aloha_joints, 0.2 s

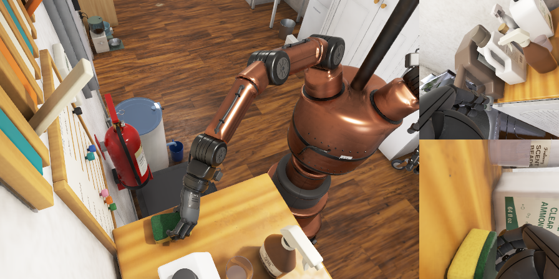R joints 22 60 10 45 -14 17 -67, 753 -402 22, 40 -48 -78, 83 55 9, 47, tips 13 8 105, 18 69 105, 3 67 106, -11 61 102. L joints -38 22 -7 78 -36 61 38, 513 19 301, 0 0 -100, -100 0 0, 81, tips 13 10 103, 18 -89 104, 3 -89 105, -11 -90 102. Torso joints 443. Camera 965 -249 739, -56 -20 -80, -38 93 4
[-0.669, 0.382, -0.118, 1.357, -0.636, 1.062, 0.671, 1.00, 0.013, 0.010, 0.103, 0.018, -0.089, 0.104, 0.003, -0.089, 0.105, -0.011, -0.090, 0.102, 0.381, 1.052, 0.169, 0.781, -0.237, 0.292, -1.163, 0.59, 0.013, 0.008, 0.105, 0.018, 0.069, 0.105, 0.003, 0.067, 0.106, -0.011, 0.061, 0.102, 0.443]

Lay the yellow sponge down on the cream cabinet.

[-0.669, 0.382, -0.118, 1.357, -0.636, 1.063, 0.671, 1.00, 0.013, 0.010, 0.103, 0.018, -0.089, 0.104, 0.003, -0.089, 0.105, -0.011, -0.090, 0.102, 0.382, 1.053, 0.170, 0.779, -0.237, 0.294, -1.164, 0.40, 0.013, 0.013, 0.105, 0.018, 0.066, 0.105, 0.003, 0.064, 0.106, -0.011, 0.061, 0.102, 0.443]
